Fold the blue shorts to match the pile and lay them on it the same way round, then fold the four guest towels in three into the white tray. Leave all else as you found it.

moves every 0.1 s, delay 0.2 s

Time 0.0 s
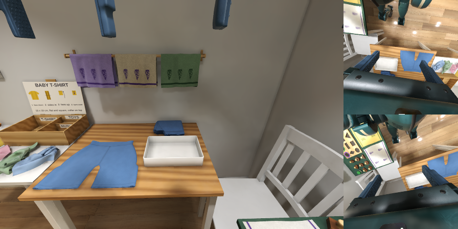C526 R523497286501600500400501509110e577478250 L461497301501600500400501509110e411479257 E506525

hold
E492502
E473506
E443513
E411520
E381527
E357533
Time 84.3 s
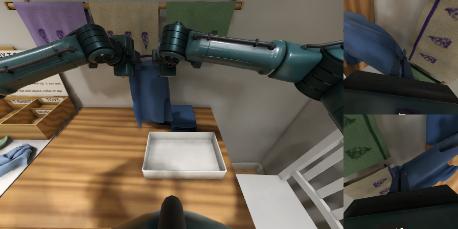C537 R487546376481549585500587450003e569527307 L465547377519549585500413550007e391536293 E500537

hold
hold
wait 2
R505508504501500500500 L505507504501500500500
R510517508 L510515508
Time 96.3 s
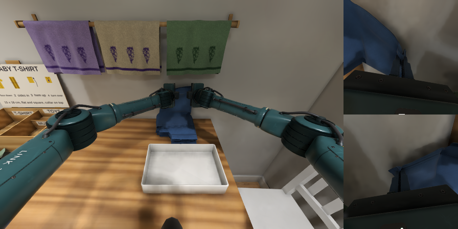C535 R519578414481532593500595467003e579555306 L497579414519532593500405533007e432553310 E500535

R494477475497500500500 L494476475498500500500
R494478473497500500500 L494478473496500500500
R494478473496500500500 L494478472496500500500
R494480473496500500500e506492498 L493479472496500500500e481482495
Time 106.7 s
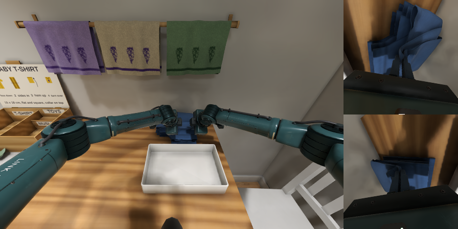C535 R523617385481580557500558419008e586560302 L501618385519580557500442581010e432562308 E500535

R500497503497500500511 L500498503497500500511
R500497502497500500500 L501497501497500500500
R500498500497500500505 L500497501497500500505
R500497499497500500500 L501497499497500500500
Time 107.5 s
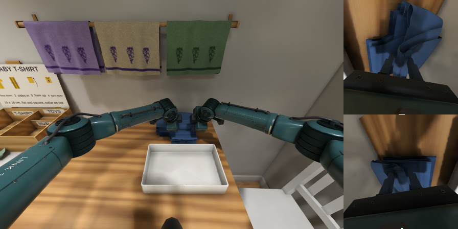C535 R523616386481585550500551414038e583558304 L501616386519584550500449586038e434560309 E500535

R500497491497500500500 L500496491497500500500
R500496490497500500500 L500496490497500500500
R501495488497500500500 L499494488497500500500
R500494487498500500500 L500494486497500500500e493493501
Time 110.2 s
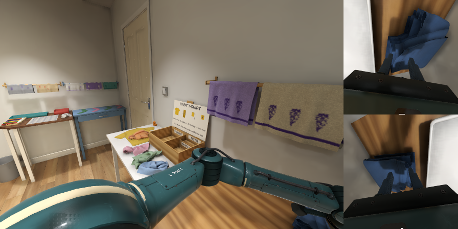C514 R634618278526589538422542454042e607561184 L623618297545589505578458547042e530564328 E559514

hold
hold
hold
hold
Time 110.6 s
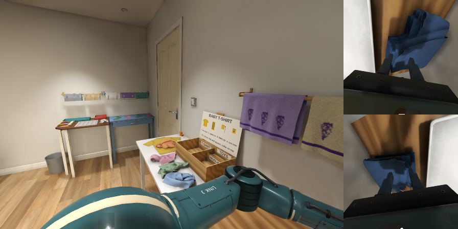C512 R639618264530589535418542462042e602562173 L629619284546589500582458539042e540565324 E565512

hold
E494501
E474505
E442511
E407517
E378521
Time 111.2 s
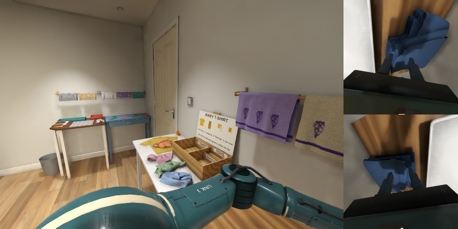C513 R635618276527589537421542455042e606562182 L624619295545589504578458546042e532564327 E560513

E361524
E359525
E371523
E397518
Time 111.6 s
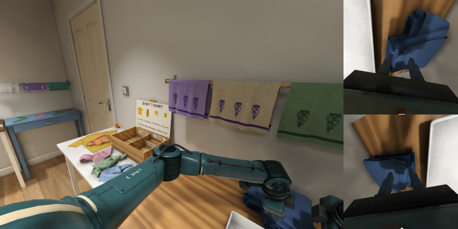C519 R590616340504589546455542421042e614560245 L571617351537589527544458579042e476562331 E529518

E433512
hold
hold
hold
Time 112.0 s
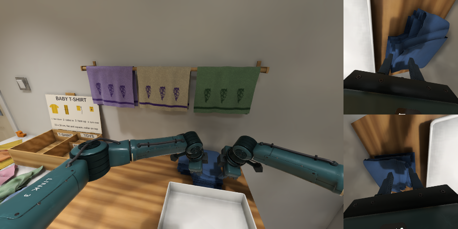C522 R545614366488589544486542411042e600558285 L523615369525589538514458590042e440561318 E509522

hold
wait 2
R504493499507500498500 L498492500508500500500
R508485499514501497500 L495484500515499499500
R510480498518502496500 L494479500518498499500
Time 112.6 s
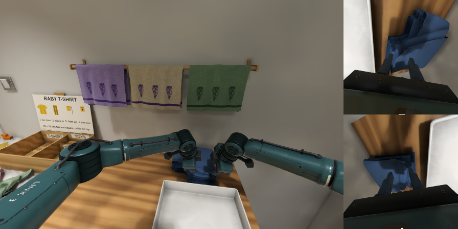C522 R543614367487589545487543411042e600558286 L521615370525589539512457589042e438560317 E508522

R509480499518502496497 L495480501518498499497
R508481500518502496500e513498488 L496481502518498499500
R508481501518502496500e512498489 L496481502518498498500
R509481501518501496500 L496480502518499498500e493495500
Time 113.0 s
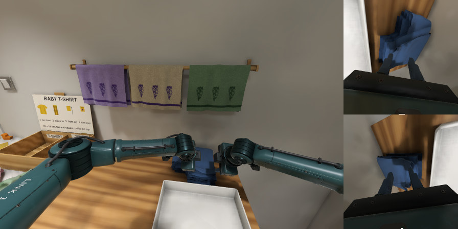C522 R547606366493575565488565425039e607557280 L519607370524575561510435576039e432558317 E508522

R509481501518501496500 L495481502518499499500
R509481501518502496500 L496479502518498499500
R508482501518502496497 L497482502518498498500
R508482501518502496497 L497482502518498498497
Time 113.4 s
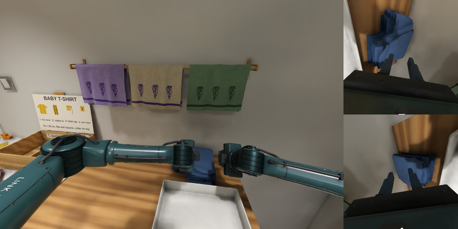C522 R550598366498556583491582444039e611558276 L517598371524556579507418556039e429557316 E508522

R509483501518502496500 L497483502518498499500
R508483500518502496500 L498483502518498499500
R508483500518502496500 L499483502518498499500
R508483501517501497500 L500483502518498498500
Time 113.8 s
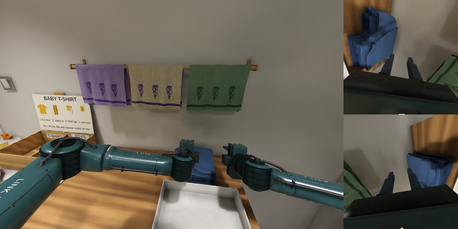C522 R554591366503533594495594467036e613562272 L516591372523533591504406533036e429559316 E508522

R508484502517501498500 L500484502517499497500e505503500
R508484504517502498500 L500485504517499497497e505502500
R508484505518502498497 L500484507517498497500
R508485507518502498500 L500486508517498497500
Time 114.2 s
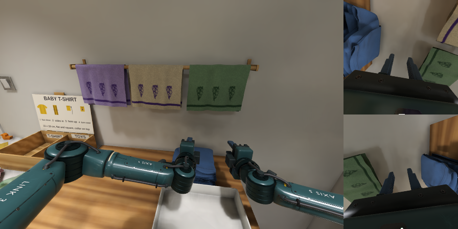C522 R557584367506509599498600491036e614566270 L515584373522509597501400509036e431560316 E508522

R509486508517501498500 L501486509517499497500
R508485510517501497500 L501486511517499497500
R508485511517501497500 L501485512517498497500
R508486512518502498500 L501486513517498497500e513503500
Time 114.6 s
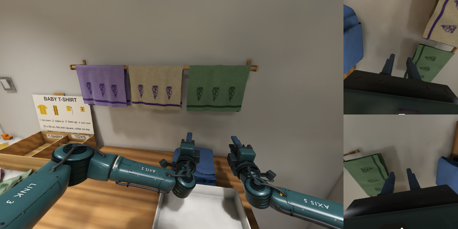C522 R560578370508484598501599516033e612571270 L516578376519484597496401484033e434563316 E508522

R509486512518502498497 L501487514517498497497e516503500
R509487513517502498500e488505512 L501487515517498497500e518504499
R509487514517501498500e486503514 L502488516516499497500
R508487515517501498500 L502489517516499497500
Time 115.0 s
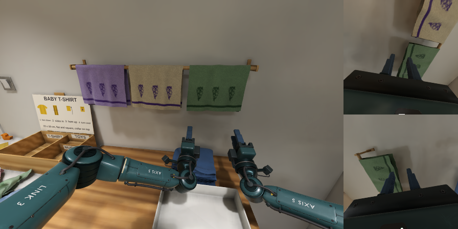C522 R564572375510459591505591540030e608574274 L516572382515459590493409460030e441565316 E508522

R508489516517501498500 L502490518517498497500
R509490516516502498500 L503491517516498498500
R508491515516502498500 L503492516515499498497
R505494509510501499500 L501494510510499499497
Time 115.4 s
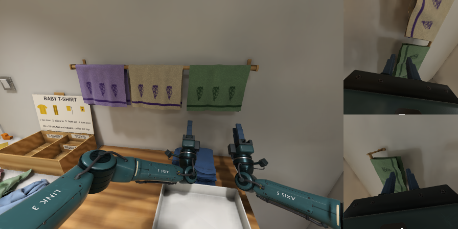C522 R568567382510438578508578561030e600576281 L517567389511438578491422439030e452569314 E508522

hold
R501499500 L499499500500500500500
hold
hold
